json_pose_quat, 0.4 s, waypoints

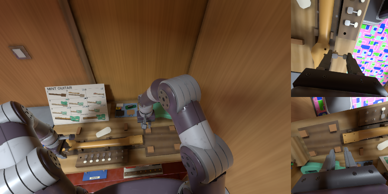R 435 -52 200, 0 0 -100, 0 100 0, 30. L 368 425 106, 0 -1 -100, -100 0 0, 46. Base. Camera 24 -7 841, 71 -8 -70, -10 -99 0
{"right": {"position": [0.435, -0.052, 0.200], "rotation": [0.002, 0.000, 1.000, -0.001], "gripper": 0.030}, "left": {"position": [0.368, 0.425, 0.106], "rotation": [0.003, 0.706, -0.708, 0.005], "gripper": 0.046}, "base": [0.000, 0.000, 0.000]}

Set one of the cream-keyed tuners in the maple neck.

{"right": {"position": [0.434, -0.052, 0.200]}, "left": {"position": [0.407, 0.532, 0.106], "rotation": [-0.001, 0.706, -0.708, 0.003], "gripper": 0.036}}
